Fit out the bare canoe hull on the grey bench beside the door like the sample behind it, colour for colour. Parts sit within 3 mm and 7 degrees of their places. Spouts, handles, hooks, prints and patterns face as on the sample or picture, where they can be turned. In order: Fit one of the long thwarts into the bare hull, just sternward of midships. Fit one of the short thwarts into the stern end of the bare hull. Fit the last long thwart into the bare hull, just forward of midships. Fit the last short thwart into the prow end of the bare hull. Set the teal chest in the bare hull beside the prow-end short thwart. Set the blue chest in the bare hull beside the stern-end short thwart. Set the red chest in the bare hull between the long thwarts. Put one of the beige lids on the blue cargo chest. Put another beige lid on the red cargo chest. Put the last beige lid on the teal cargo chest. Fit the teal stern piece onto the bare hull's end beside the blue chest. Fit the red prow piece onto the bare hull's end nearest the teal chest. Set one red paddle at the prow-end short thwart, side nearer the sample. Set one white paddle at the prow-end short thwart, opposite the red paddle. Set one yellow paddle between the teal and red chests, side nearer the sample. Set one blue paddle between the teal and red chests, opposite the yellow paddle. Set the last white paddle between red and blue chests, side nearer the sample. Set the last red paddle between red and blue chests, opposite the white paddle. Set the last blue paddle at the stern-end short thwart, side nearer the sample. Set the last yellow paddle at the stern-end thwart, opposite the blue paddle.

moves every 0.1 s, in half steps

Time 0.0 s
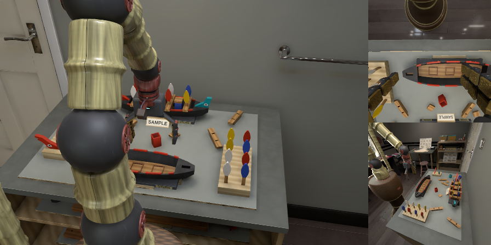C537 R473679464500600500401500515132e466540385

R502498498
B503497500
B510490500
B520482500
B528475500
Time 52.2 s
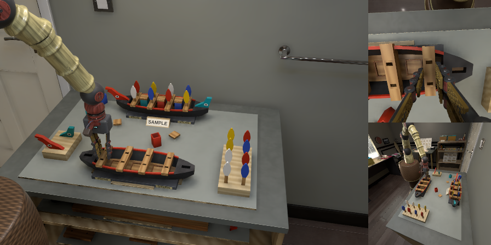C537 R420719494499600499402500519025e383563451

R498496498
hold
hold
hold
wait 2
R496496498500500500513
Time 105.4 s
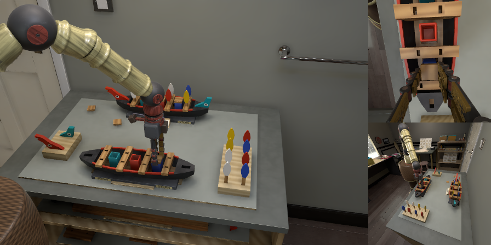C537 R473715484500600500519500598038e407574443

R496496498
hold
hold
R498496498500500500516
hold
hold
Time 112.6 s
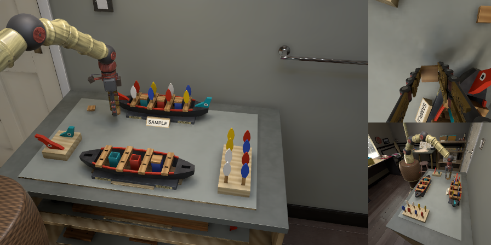C537 R417719572500600500484500599038e380593488

R529464415498510500500
R537468403498512500500
R537476399498512502500
R537482399498512500500
R537484397498512500500
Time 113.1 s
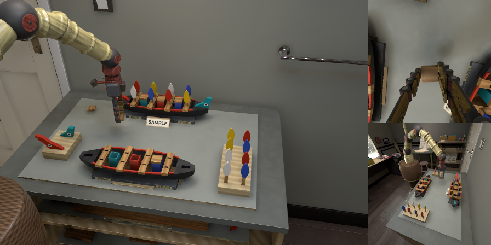C537 R426711549499600501494499600038e384578474

R537486397498512500500
R537488397498512500500
R539490397498512500500
R539492397498512498500
R537492397498512498500
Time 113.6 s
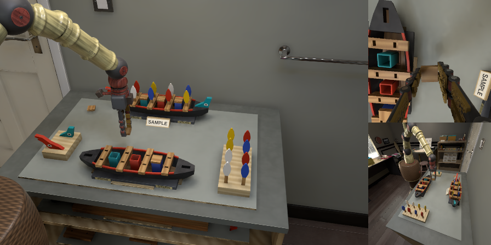C537 R439709519499600500507500600038e388569458

R535494399498512500500
R533496405498512500500
R531498413498510500500
R526500427498508498500
R520500441500508498500
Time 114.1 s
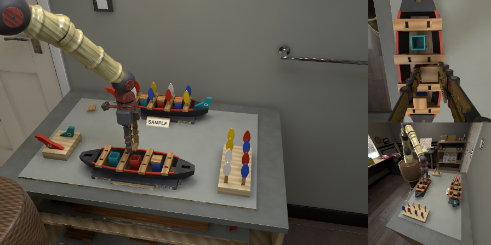C537 R448709495499600500516500599038e392565446

R513504460
R507508478
R502506490498500500500
hold
hold
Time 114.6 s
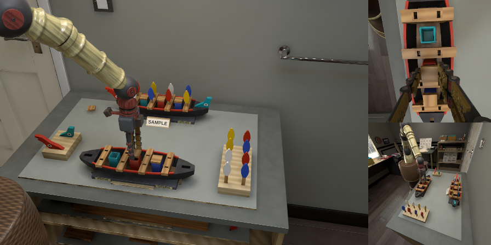C537 R451711489499600500519500598038e394565444

R496496498
hold
hold
hold
R498500498
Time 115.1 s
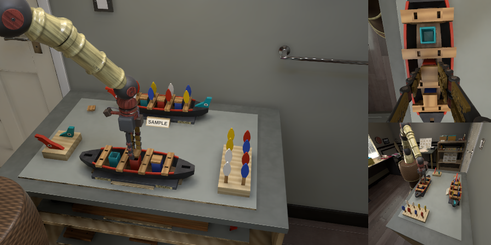C537 R450711489499600500519500598038e394565444

R498504496
R498506496
R496506498
R496508498
R498508498
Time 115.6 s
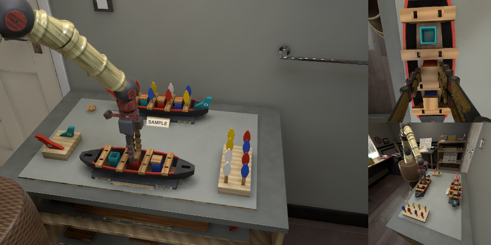C537 R450714489499600499519501598038e395566445

R498508498
R498506498
R498502498
R498496498
hold
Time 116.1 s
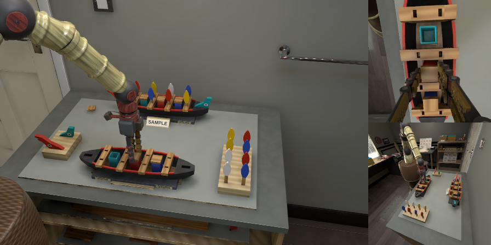C537 R450715489499600500519501598038e396567445

hold
hold
hold
hold
R498496498500500500516
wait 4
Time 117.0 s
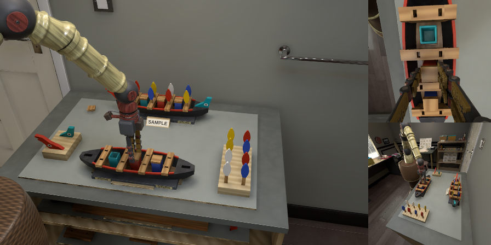C537 R450715488499600500519501598040e396567445

hold
hold
hold
R496488500
R494472504
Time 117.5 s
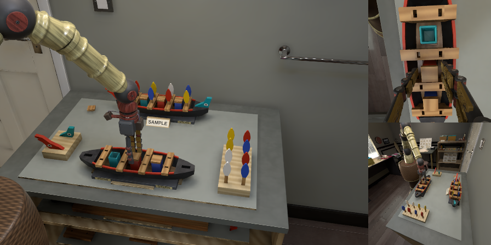C537 R450714489499600499519501598054e395567445

R483462525
R464466553500496500500
R451474576500494500500
R447480586500494500500
R445486588500494500500
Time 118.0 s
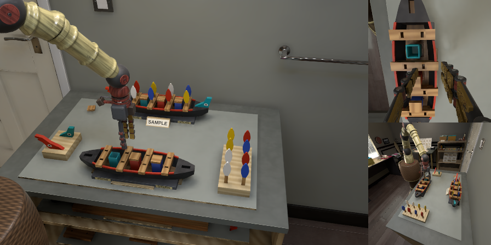C537 R441707504500600499515501599054e388564450

R445492586502494500500
R445494586502494500500
R445496586502494500500
R445498588502494500500
R445500588502494502500
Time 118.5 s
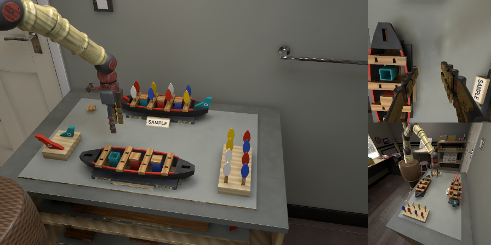C537 R426706528500600499510501600054e381568462

R445502588502494502500
R445502588502494500500
R445502586502494500500
R443504586502494500500
R445504586502494500500
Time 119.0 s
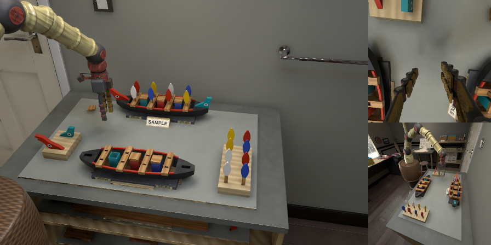C537 R411708552500600499504501600054e375576476

R445506588502494500500
R445510586502494502500
R447512586502494502500
R447514586502494500500
R447514586502494500500
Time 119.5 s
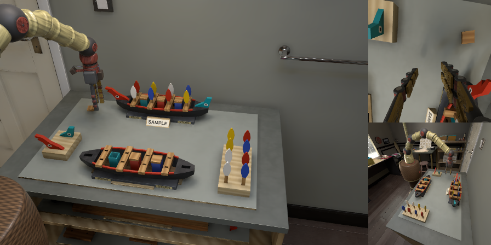C537 R398711574500600499499501600054e369588490

R447518584502494500500
R449524584502494500500
R451528578502494500500
R456530570502494500500
R466532557
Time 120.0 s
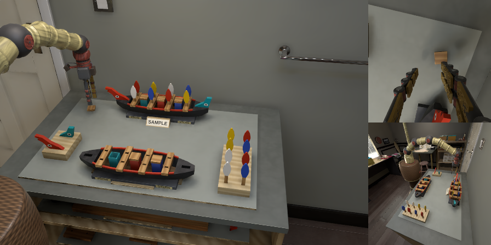C537 R383719598500600499493501600054e362608503

R475536541504496500500
R485534523
R494526508502498502500
R500514500
hold
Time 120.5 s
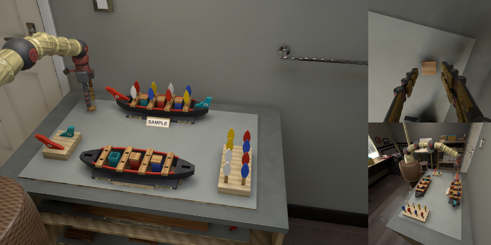C537 R378727605500600499490501600054e360620508

R502498496
R502496496
hold
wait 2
R504496494
hold
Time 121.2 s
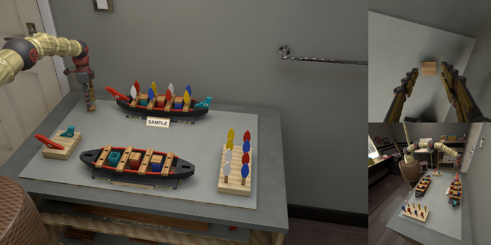C537 R379727605499600500491500600054e361620508

R504496496
hold
hold
R500506496
R502516494
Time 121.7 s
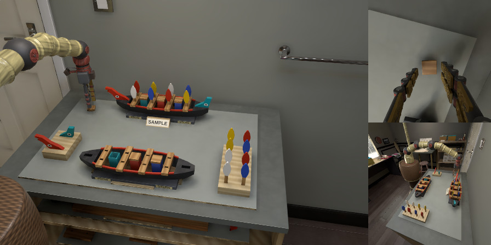C537 R379728605499600500491500600054e361620508

R502524494
R502524496
R500522496
R500514496
hold
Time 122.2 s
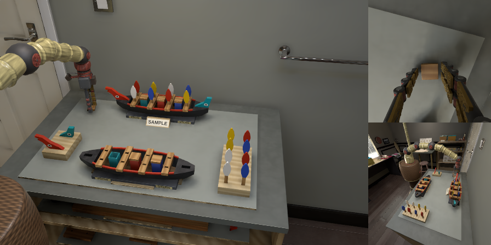C537 R379735605499600500491500600054e361625508

R500498496
hold
hold
R502496498500500500476
R502496496
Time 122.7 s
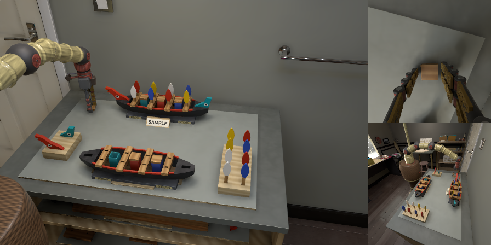C537 R379735605499600500491500600054e361625509

hold
hold
hold
hold
hold
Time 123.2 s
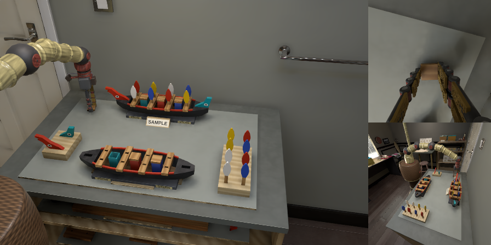C537 R379735605499600500491500600038e361625508

hold
R500486496
R500466496
R500448496
R502438496
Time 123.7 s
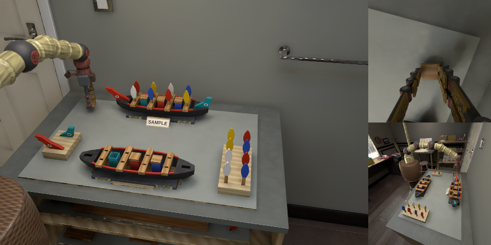C537 R379729605500600500491500600038e361621508

R502444496
R502456498
R500474496
R500488496
hold
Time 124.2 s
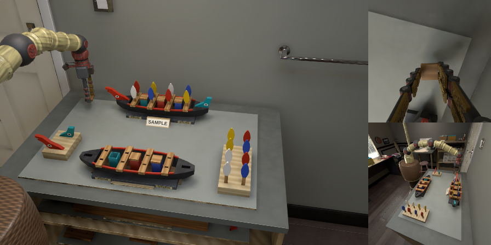C537 R379720605499600500491500600038e361616507

hold
hold
R507482484502502500500
R515470467502504500500
R526464441500504500500
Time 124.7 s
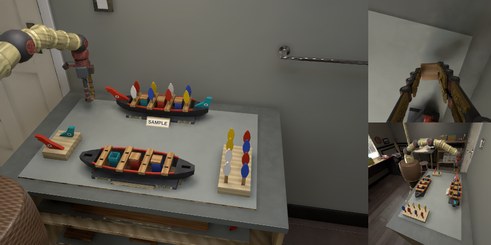C537 R381718602500600501492499600038e361610504

R533468417498506500500
R541472405498506500500
R545476402498506500500
R543482403498506500500
R543484403498508500500
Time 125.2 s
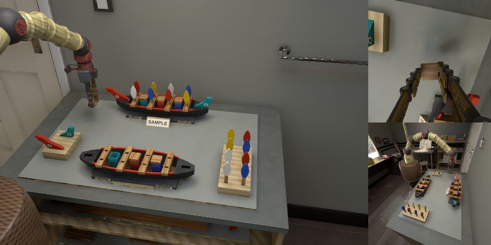C537 R391712578500600501497499600038e366588490

R543486401498508500500
R543488401498506500500
R543488401498506500500
R543490401498506500500
R543490401498508500500
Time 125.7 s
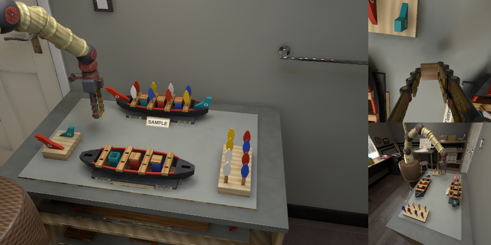C537 R403710552500600501504499600038e372574475

R543492403498508500500
R543492403498506500500
R541494401498506500500
R541494401498506498500
R541494401498506498500
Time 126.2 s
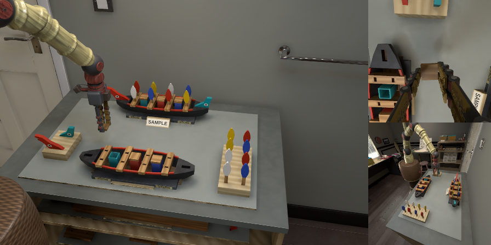C537 R415708526499600500510500599038e377566461

R541496403498508500500
R541496405500508500500
R539498409498506500500
R535498417498504498500
R528500431498504498500
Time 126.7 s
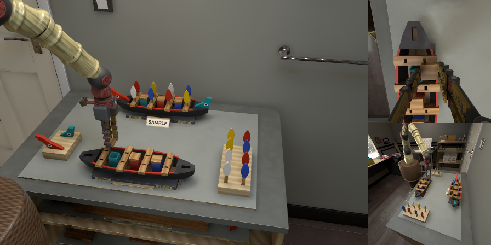C537 R427708501499600501516500599038e381561448

R520500445498504500500
R513504464
R507508480500502498500
R502506492
hold
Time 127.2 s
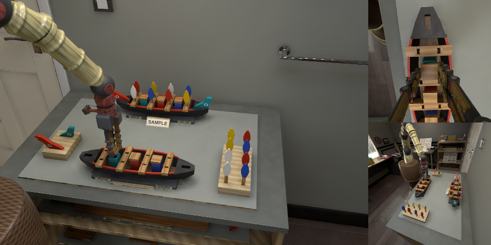C537 R431711493500600500519500598038e384561445

R498496498
hold
hold
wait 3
R494496500
hold
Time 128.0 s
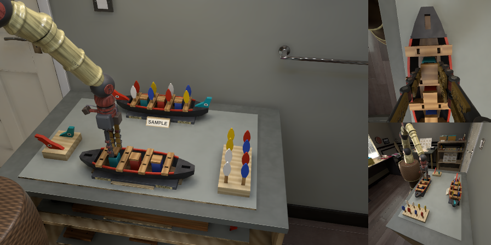C537 R431711493500600500519500598038e383561445

hold
hold
R498498498
R498502498
R498504496
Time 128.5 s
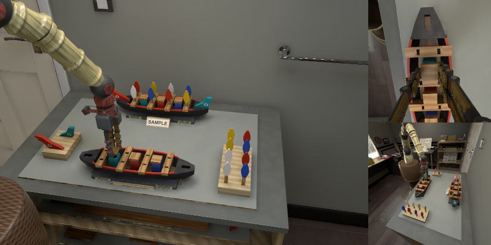C537 R430711493500600500519500598038e384561445

R498506496
R498506498
R498504498
R498504498
R498506498
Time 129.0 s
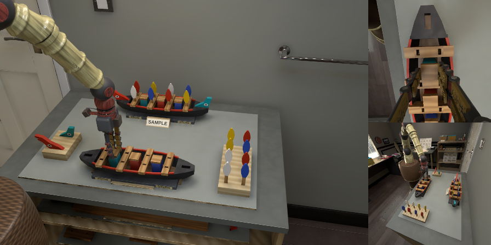C537 R430713492500600500519500598038e384562446

R498506498
R498506498
hold
R498496498
hold
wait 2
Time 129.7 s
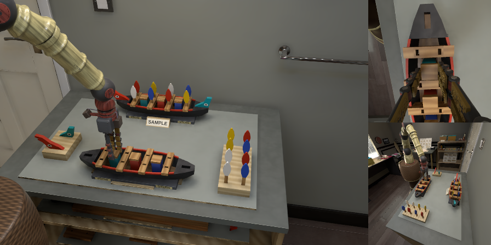C537 R431715493500600500519500598038e385563446

hold
hold
hold
R496496498500500500514
hold
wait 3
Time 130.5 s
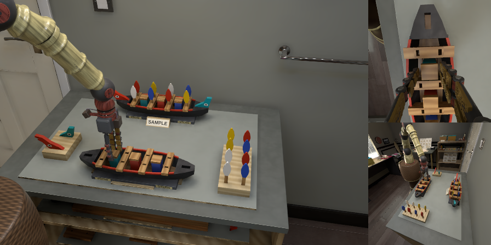C537 R430714492500600500519500598052e385563446

hold
R498494498
R496482500
R490466504
R467460523
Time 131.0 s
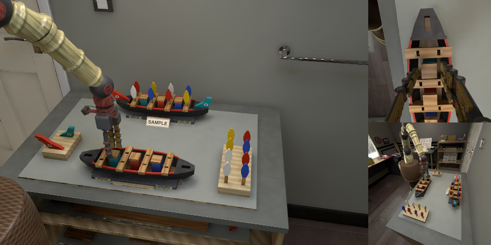C537 R429710493500600500519500598052e383561445

R441464544
R426474555
R422480559
R422486561
R420490559
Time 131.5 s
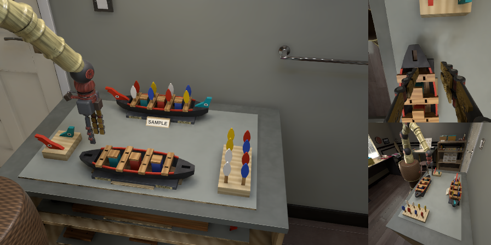C537 R409705509500600500519500598052e372558449

R420492559
R420494559
R420498561
R420500561
R422502561
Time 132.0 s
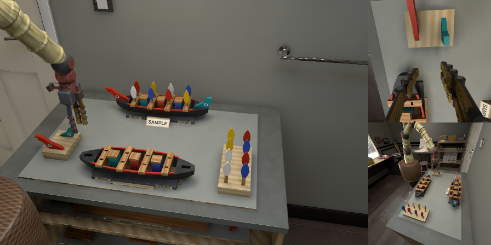C537 R387705525500600499519500598052e363559457

R424504557
R430506552
R438510546
R451514538
R463516527
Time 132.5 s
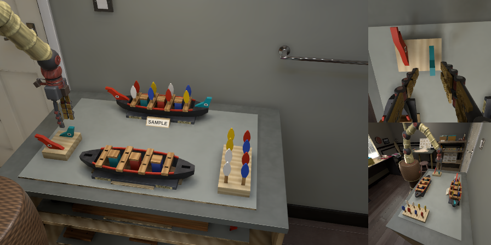C537 R370708538500600499519500598052e355563466

R479516517
R490516506
R498510500
hold
hold
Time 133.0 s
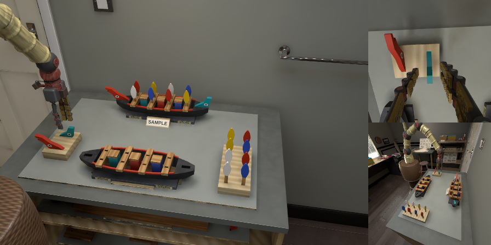C537 R368711540500600500519500598052e354566469

hold
hold
hold
R504498498
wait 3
R502496496500500500477
hold
hold
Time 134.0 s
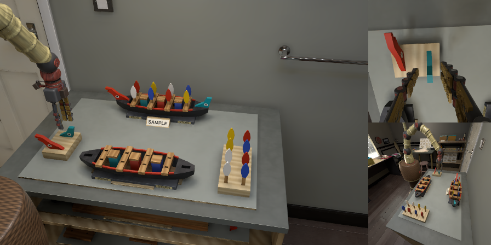C537 R369711540500600500519500598052e354566469

hold
hold
hold
hold
hold
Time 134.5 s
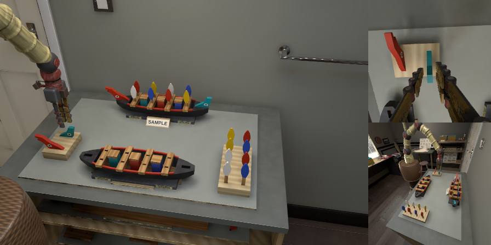C537 R369711540500600500519500598029e354566469

R502504498
R502516498
R502528498
R502536498
R502538498
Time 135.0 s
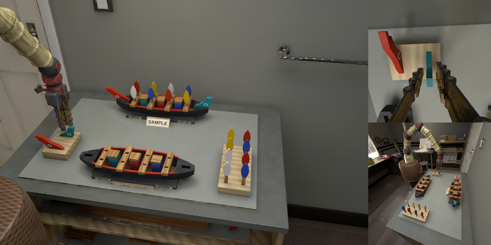C537 R369717540500600500519500598029e355569472

R500538496
R500530496
R500520496
R502510498
hold
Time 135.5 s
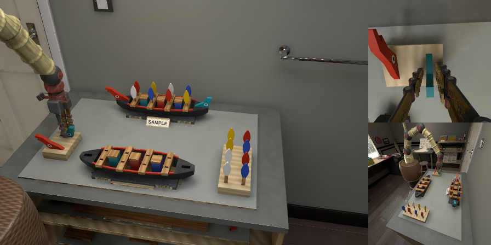C537 R369725540500600500519500598029e356574476

R502498498
hold
hold
R500496498500500500479
hold
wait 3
